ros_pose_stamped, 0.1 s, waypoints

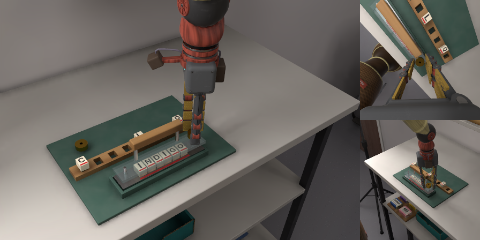R 563 -12 74, 0 0 -100, 89 -46 1, 33. Camera 69 340 597, 65 -42 -64, -52 -86 3
pose: {position: {x: 0.5629, y: -0.0118, z: 0.0743}, orientation: {x: 0.854, y: 0.520, z: 0.001, w: 0.002}}
gripper: {position: 0.0327}

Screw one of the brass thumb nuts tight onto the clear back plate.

pose: {position: {x: 0.5626, y: -0.0118, z: 0.0746}, orientation: {x: 0.768, y: 0.640, z: 0.001, w: 0.001}}
